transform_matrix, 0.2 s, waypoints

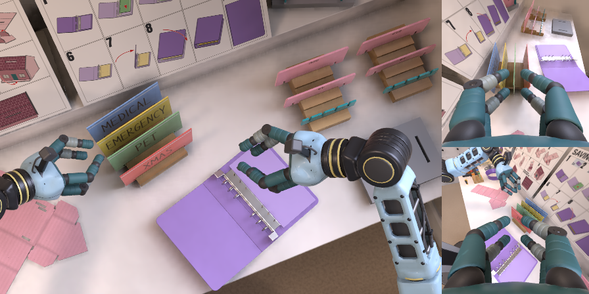R 499 -3 309, 0 85 -53, 100 4 7, 16, tips 19 -16 131, 19 17 131, -19 17 131, -19 -17 131. L 490 293 180, 57 -59 -57, -70 -71 3, 17, tips 19 15 131, 19 -17 131, -19 -18 131, -19 17 131. Base. Camera 241 18 1310, 26 3 -96, 14 -99 1
right matrix: -0.077 0.997 -0.001 0.499 0.531 0.042 0.846 -0.003 0.844 0.065 -0.532 0.309; gripper: 0.016; thumb: 0.019 -0.016 0.131; index: 0.019 0.017 0.131; middle: -0.019 0.017 0.131; ring: -0.019 -0.017 0.131
left matrix: 0.423 -0.705 0.569 0.490 -0.387 -0.709 -0.590 0.293 0.819 0.029 -0.573 0.180; gripper: 0.017; thumb: 0.019 0.015 0.131; index: 0.019 -0.017 0.131; middle: -0.019 -0.018 0.131; ring: -0.019 0.017 0.131
base: 0.000 0.000 0.000

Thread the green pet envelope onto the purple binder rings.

right matrix: -0.114 0.983 -0.144 0.497 0.589 0.183 0.787 0.023 0.800 0.005 -0.600 0.306; gripper: 0.009; thumb: 0.019 -0.015 0.131; index: 0.019 0.015 0.131; middle: -0.019 0.015 0.131; ring: -0.019 -0.015 0.131
left matrix: 0.424 -0.719 0.551 0.497 -0.392 -0.694 -0.604 0.291 0.816 0.040 -0.576 0.142; gripper: 0.009; thumb: 0.019 0.014 0.131; index: 0.019 -0.014 0.131; middle: -0.019 -0.014 0.131; ring: -0.019 0.014 0.131
